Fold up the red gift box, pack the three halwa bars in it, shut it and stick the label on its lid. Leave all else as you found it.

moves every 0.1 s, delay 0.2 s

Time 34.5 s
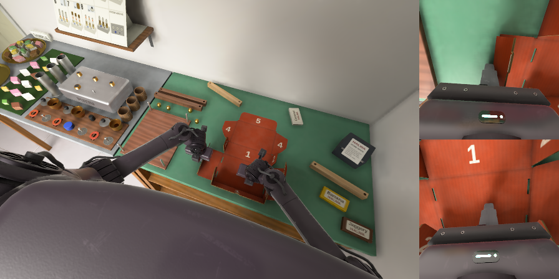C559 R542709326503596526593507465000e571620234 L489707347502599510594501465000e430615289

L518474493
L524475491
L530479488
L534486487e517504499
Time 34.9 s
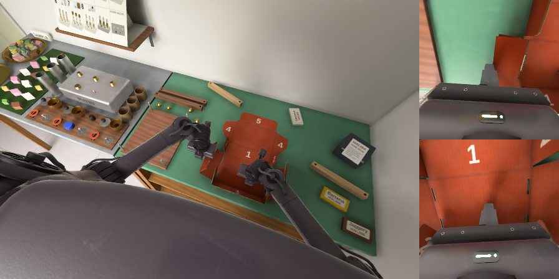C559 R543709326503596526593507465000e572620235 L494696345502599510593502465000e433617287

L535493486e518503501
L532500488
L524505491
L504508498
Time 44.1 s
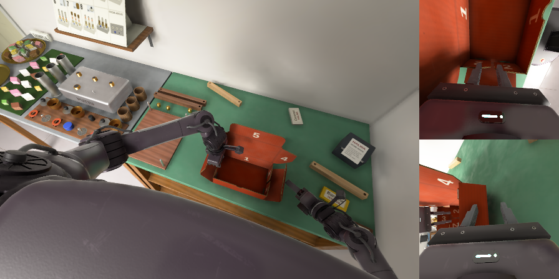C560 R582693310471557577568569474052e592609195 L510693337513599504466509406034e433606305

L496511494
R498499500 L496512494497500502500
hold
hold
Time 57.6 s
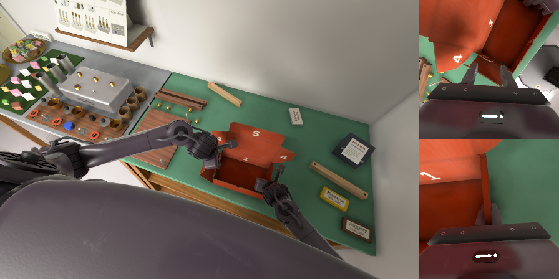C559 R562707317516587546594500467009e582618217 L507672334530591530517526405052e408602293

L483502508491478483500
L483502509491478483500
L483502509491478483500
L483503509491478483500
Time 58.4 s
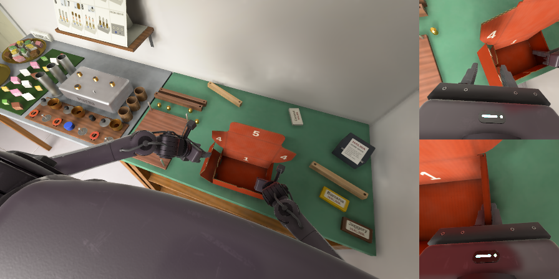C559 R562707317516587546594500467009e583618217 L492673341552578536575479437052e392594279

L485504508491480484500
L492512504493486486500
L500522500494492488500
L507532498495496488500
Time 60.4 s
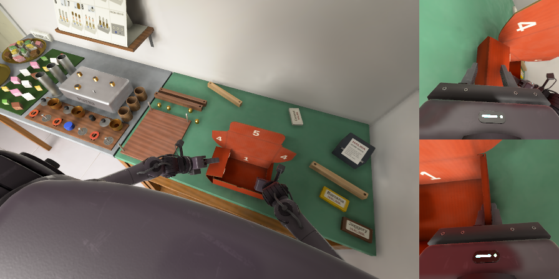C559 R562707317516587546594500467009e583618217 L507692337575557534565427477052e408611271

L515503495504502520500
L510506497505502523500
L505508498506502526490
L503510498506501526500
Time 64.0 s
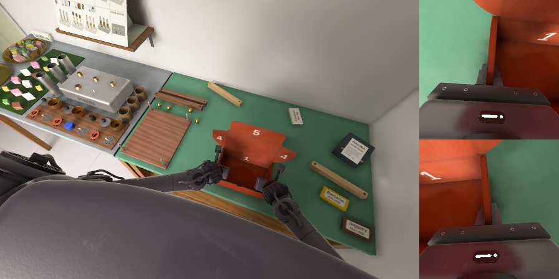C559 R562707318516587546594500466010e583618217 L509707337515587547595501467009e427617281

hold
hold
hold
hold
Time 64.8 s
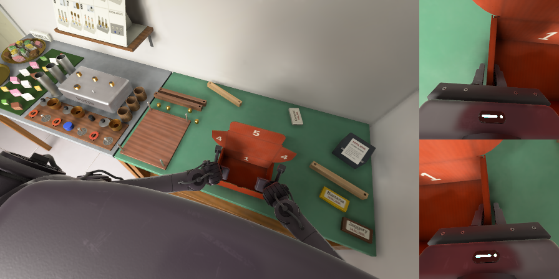C560 R562706317517587547594500466020e582618216 L508706336515587546595501468020e426617280

hold
R500493499501500500508 L500493500500500499508
R500482499501500501500 L500483500
R499468500501499503500e511494490 L499470501
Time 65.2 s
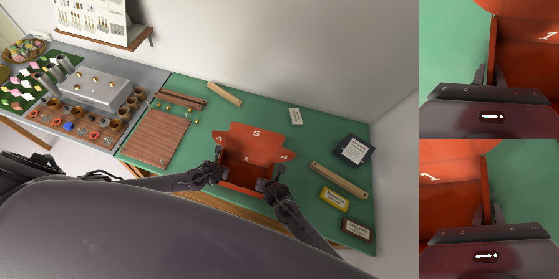C560 R562705317516587547594500466020e583618215 L509705335515588546595501467020e425617280

R499460499501499505480e511493487 L499462500499500500480
R500465500501499507500 L501464498498500499500
R503475502500499509500 L505472495498500498500
R510487504501498515500 L516486488494500497500
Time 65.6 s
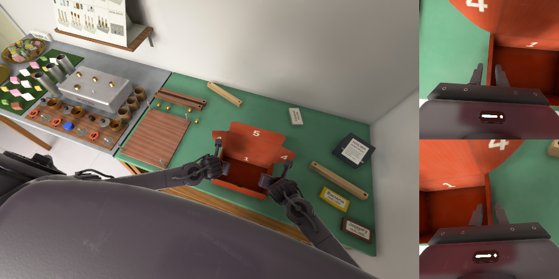C560 R562691317510587548594508468026e587615209 L509691335516588545595499467028e420615279

R516495506501497521500 L527497483491501496500
R520499506501496524500 L528509483491501496500
R520499506502496526500 L522519487492500497500
R520499505501496526500 L517533491494500499500
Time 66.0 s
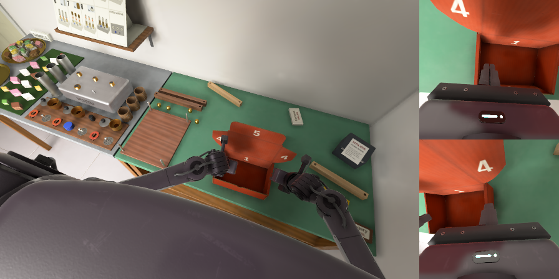C560 R568687320483585549590534472000e584616209 L518689330521592535594491467000e426619274

R519497506501495526500 L512543494495501500500e525505505
R518496507501496525500 L507538496496501500500e521503506
R517495509501496523500e521483547 L504528496e516502504
R515496515501497517500e520477552 L501519496499500499500
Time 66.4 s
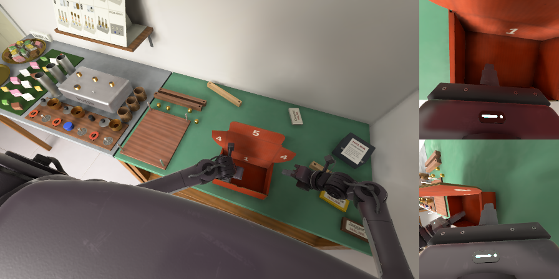C560 R577686323449571549571567477000e589614222 L524705327521594527594488467000e436621274

R515497521501499510500e514474558 L498513495
R508499524500499505500e506473558 L497511495
R503500527e499472557
R495500523e495485534
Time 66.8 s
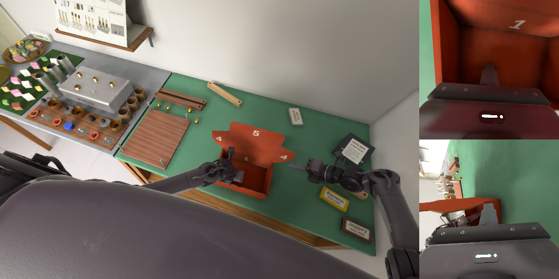C559 R583685332435559548558579481000e596604246 L525709327523594527594487468000e438622275

R483499515e494503504
R478500498500501499500e495521472
R486499482501503498500e498527451
R491498474503505496500e495527441
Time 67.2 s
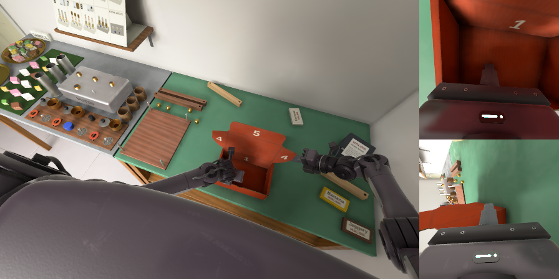C560 R577685338436559548558579481000e594604248 L525708326523594527594486468000e438622274

R490497475504507494500e489524438
R485496479505509492500
R479495484506510490500
R473494490508510488500
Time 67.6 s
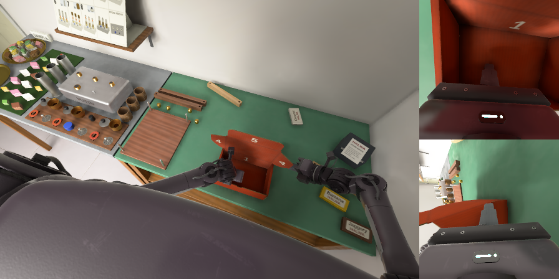C559 R573684328447562557563574478000e589614222 L525708327523594527594487467000e438622275

R470494498508510486500 L497511497499500501500
R470495507508510485500
R472498515509510485500
R478499521508508486500
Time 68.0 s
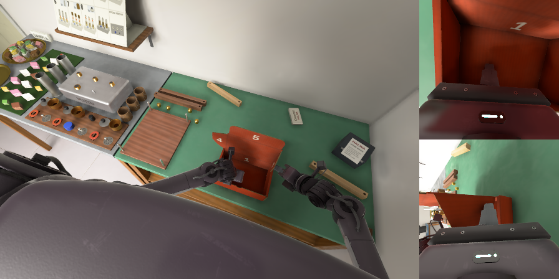C559 R563682327471564571574562474000e578618205 L525709327522594526594487467000e438622275

R486499526506506489500
R494500528504503493500
R498500526503502495500
R500500520
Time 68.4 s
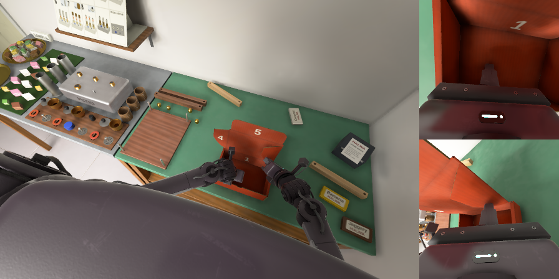C559 R557681337488561579581552472000e570621208 L525708327522594527594487467000e439622275

hold
R501501504
hold
hold
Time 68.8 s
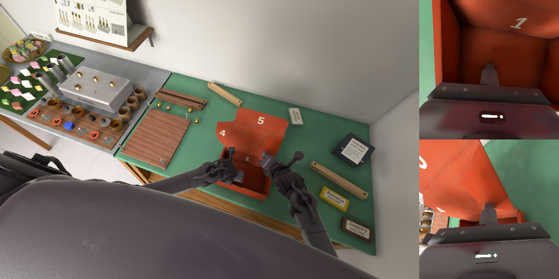C559 R557681341490560580582550472000e568622212 L525709327523594527594487467000e439622275

R497502493496499498500 L498504498
R492505480492497497500 L497496499
R486507464486494496500 L493481501499500499500
R481509452482492495500 L489466503499500496500
R481514457482493494500 L485458504499500495500
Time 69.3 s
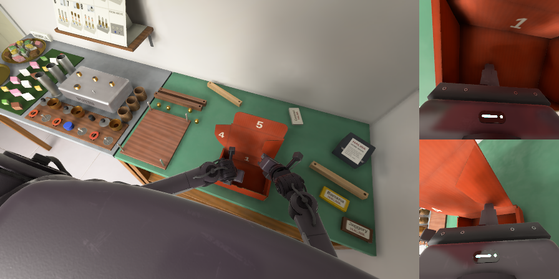C560 R554683334490567574584546470000e569621205 L524707326522594525594487467000e436621273

R485522470484495494500 L484457506498500494500
R487537487483496492500 L484467512497500492500e494500485
R489548498482496491500 L483479517495501489500e500501488
R490545503485497492500 L480490524493501484500e505501494
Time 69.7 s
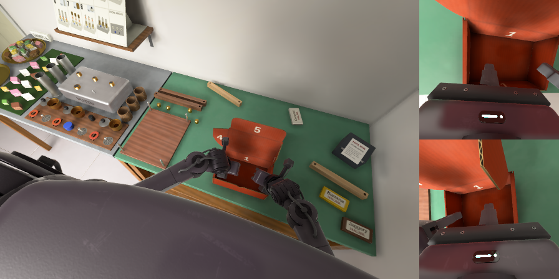C559 R548691320491584553590530468000e569621207 L519689329530593523592478468000e430621267

R492536501488498493500 L476497528490501479500
R495525496 L475499528489502477500
R497515494498500499500 L475498528490502477500
R498513492 L476498529490502478500
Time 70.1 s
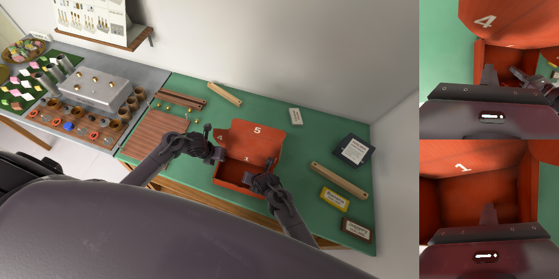C560 R544708320499594534594513468000e565623219 L509686339554584512582451471000e431621268

L480498531491502479500e498485552
L490497533493501485500e501481555
L499498533496500492500
L508499528
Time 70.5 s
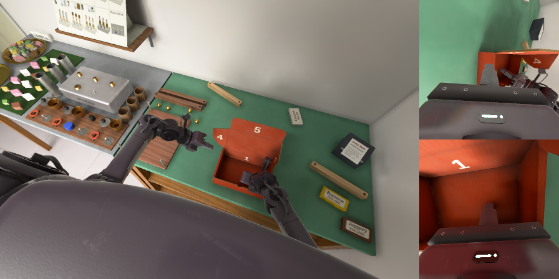C559 R544709321500594535594512467000e566623220 L500685353578563500561424478000e432615289

R498513492 L514500520
L522500507500500500500
L524499495
L512499483501499501500
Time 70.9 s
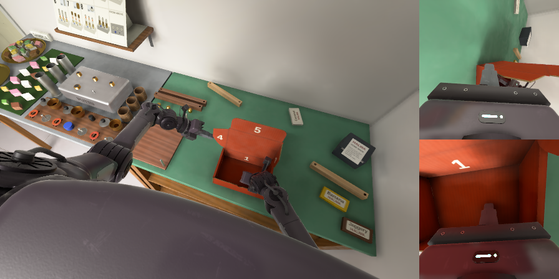C560 R544708320500594535594512467000e566623220 L504684364581559498557421479000e438610301

L497499475503497502500
L492498471506494502500
L496496471508491503500
L504495472511490504500
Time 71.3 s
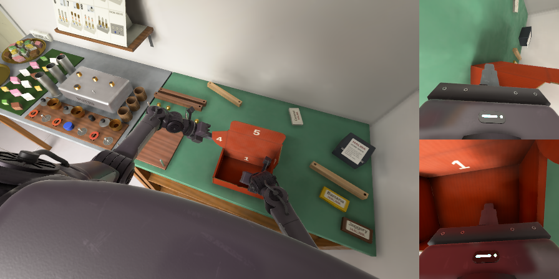C560 R544708320500594535594512467000e566623220 L508684356580560502559422479000e433618285

L511494474513490505500
L519494479514490506500
L525495485515489506500
L529497493516489507500
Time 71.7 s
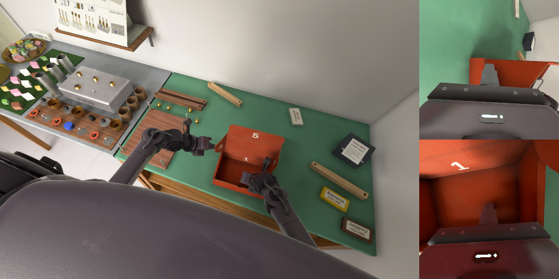C559 R544708320500594535594512468000e566623220 L510682346573564525568431476000e431622258

L530499500516491507500
L528499508513494505500
L523500516509496504500
L519500520506497503500
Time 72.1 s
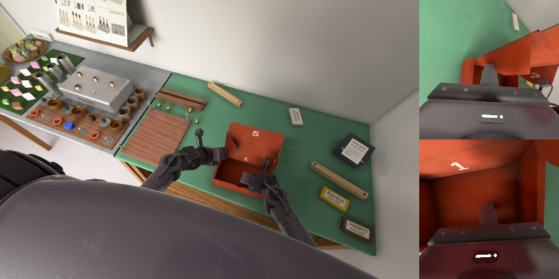C559 R544709321500594535594512467000e566623221 L521681345561562549578444472000e438622248

L515500518504498502500
L508500511
L503500505
L501502502
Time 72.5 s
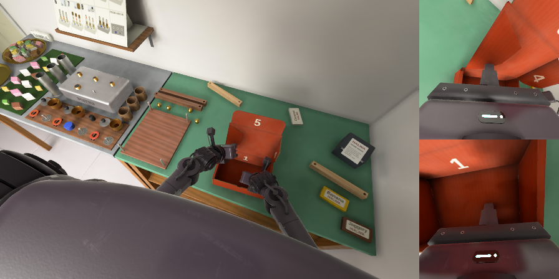C559 R544708321500594535594513468000e565623221 L527681352557560557582450472000e443623252

L500502501
L496501497499501502500
L490501490498501505500
L481501481498502508500
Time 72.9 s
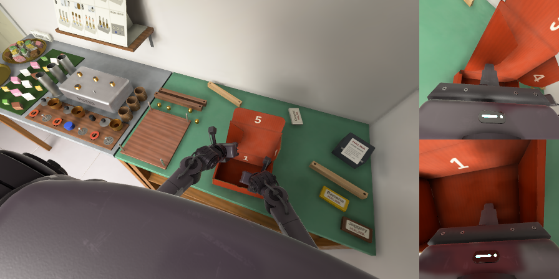C559 R544708321500594535594513467000e566623221 L527681352557560557582450471000e443623251

L473500474497503511500
L469499470496503513500
L469499469496503513500
L469499469496503513500
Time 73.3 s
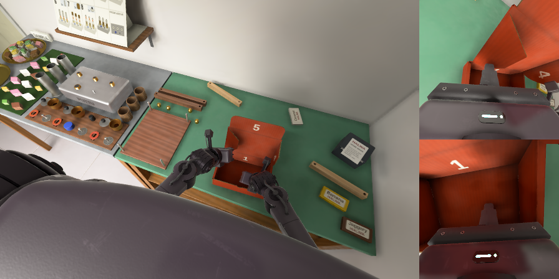C559 R544708321500594535594513467000e565623221 L518680342550569552587460471000e434621244

L471499471496503512500
L478499477497503510500
L485500485498502507500
L493501493
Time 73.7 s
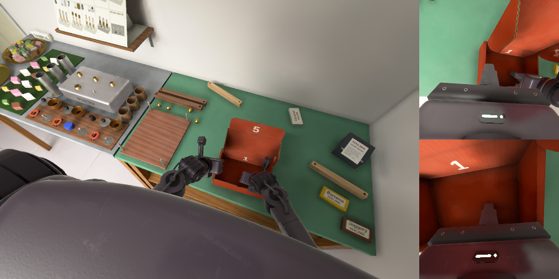C559 R544708321500594535594513467000e566623221 L505680329538580546591475468000e425617238

L498501498499500501500
hold
hold
hold
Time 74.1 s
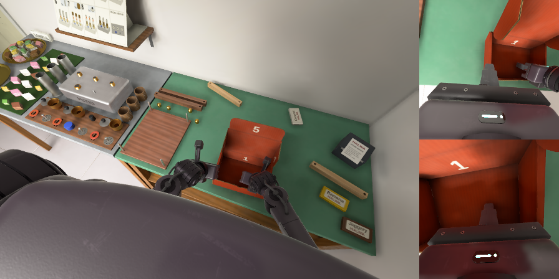C559 R544708321500594535594512467000e566623221 L502680326535582545592478468000e423616237

hold
hold
L501500501
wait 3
R500506496498500500540
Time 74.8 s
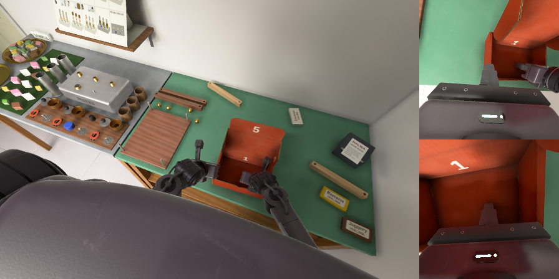C559 R544708321500594535594513467000e566623221 L502680326535582545592478468000e423616237

R500497497
R500481496
R501463495501500501500
R502453492e506497482
R503451490500501500540e505497483
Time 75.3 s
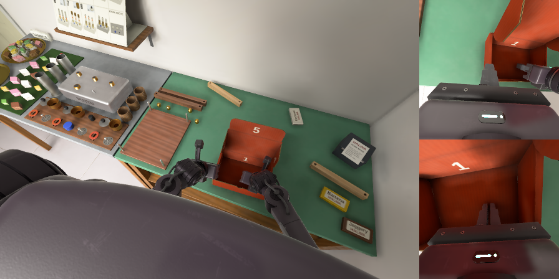C560 R544703319500594533594512467019e566623215 L502680326535583544592478468000e423616235

R503462484500505499532
R504478477500509499500 L500501500
R508490471500513498500
R516496468499517497500
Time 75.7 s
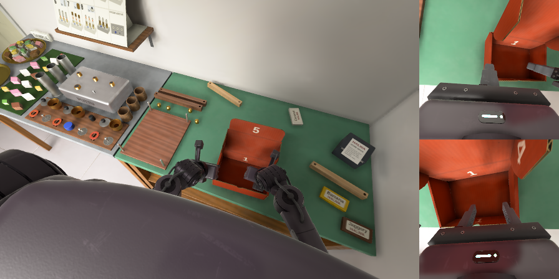C560 R545685314502594534592512463072e569621208 L502680326535583544592478468000e423616236

R531499471499520497500
R545500476500522497500
R554501479500524496500
R558502480499525496500
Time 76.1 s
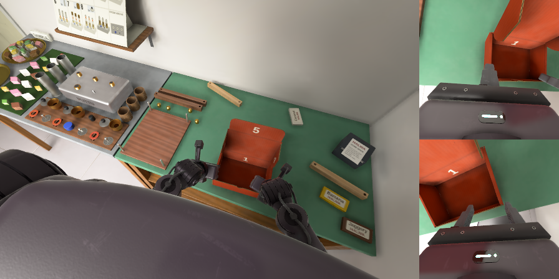C560 R555683301514594531579508439072e578617199 L502680326535582544592478468000e423616236

R559501480499526496500
R558501479499526495500
R558500479500525495500
R558500479500525496500
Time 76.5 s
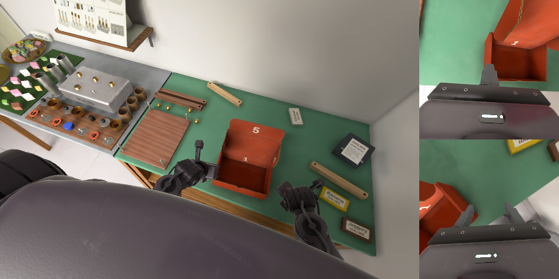C560 R581684292530593521551503414072e580615194 L502680326535583544592478468000e423616236

R557501479499526496500
R557501479499526496500
R557500479499525495500
R556500478499525495500
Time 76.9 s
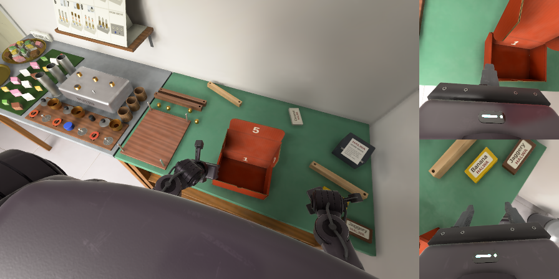C559 R606685283540591506514501401072e578615193 L502680326535583544592478468000e423616236

R556499478500525496500
R554500479500525496500
R545504482499521496500e510501517
R534510486499516497500
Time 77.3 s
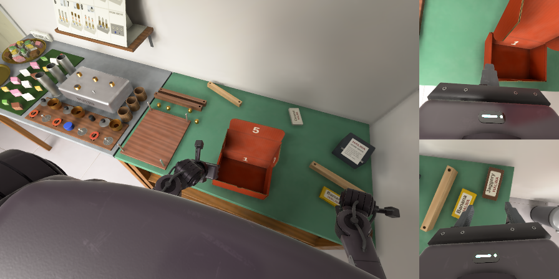C560 R631685274545589489476500403072e579617199 L502680326535583544592478468000e423616236

R522521491500510498500
R510531496500505499500
R502530498
R499522499
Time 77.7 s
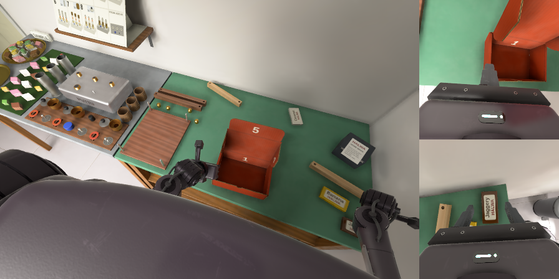C560 R644692269544587478455500411072e579618207 L502680326535583544592479468000e422616236

R498511500
hold
hold
hold
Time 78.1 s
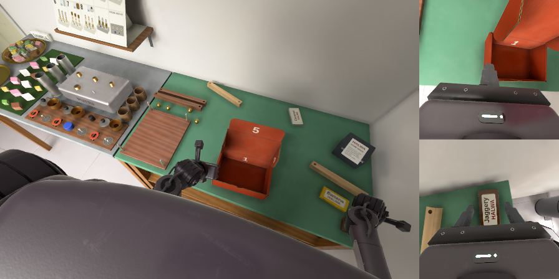C560 R645701268544587478455500411072e579619209 L502680326535583544592478468000e423616236

hold
hold
R499499499
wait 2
R499499499
hold
R499501499500500500497
R499507499
R498514500
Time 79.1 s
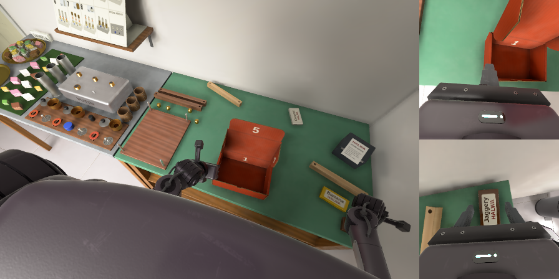C560 R645701268544587478455500411072e579619209 L502680326535583544592478468000e423616236

R498517501
R499515500500500499500
R499508499500500499497
R499502499
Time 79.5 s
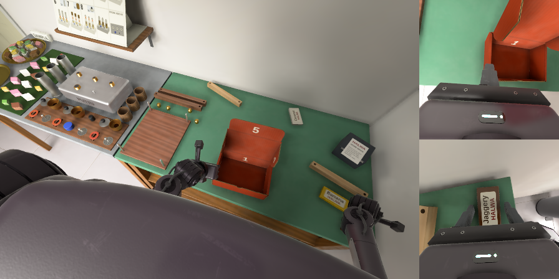C560 R645707269544587478455500411069e578619213 L502680326535583544592478468000e423616236

R499500499501500500497
hold
R499499500500500500497
hold
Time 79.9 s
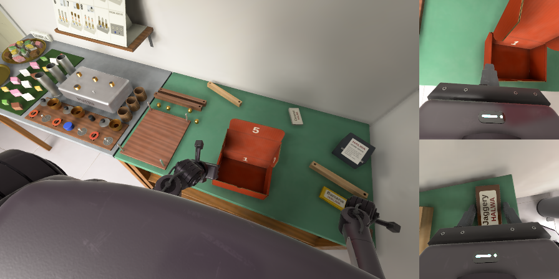C560 R645709268545587478455501411063e578619213 L502680326535583544592478468000e423616236

R499499499500500500497
R499499499
R499499499500500500497
hold
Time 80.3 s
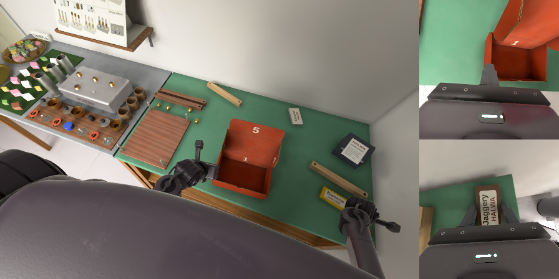C560 R645709268545587478455501411057e578619214 L502680326535583544592478468000e423616236

R499499499500500500497
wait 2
R499498500
R499493500
R499485500
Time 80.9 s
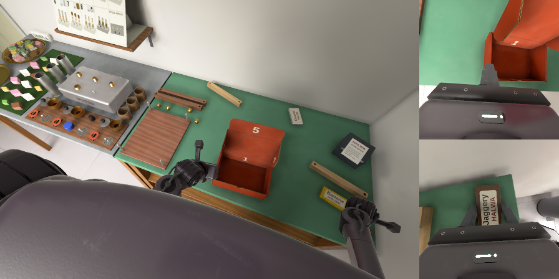C560 R645709268544587478455500411055e578619214 L502680326535583544592478468000e423616236

R499473499
R499462499
R496456500500499500500
R490456502500497500500
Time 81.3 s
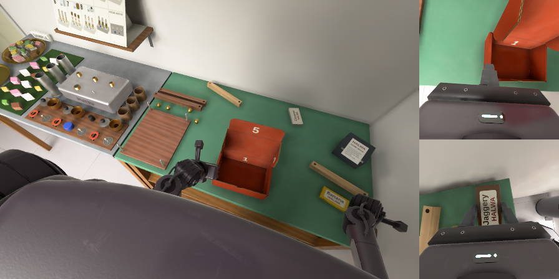C560 R645698268545587478455501411055e579618208 L502680326535583544592478468000e423616236

R481465506500493499500
R472477510499488499500
R460489514499483500500
R450496518500480500500
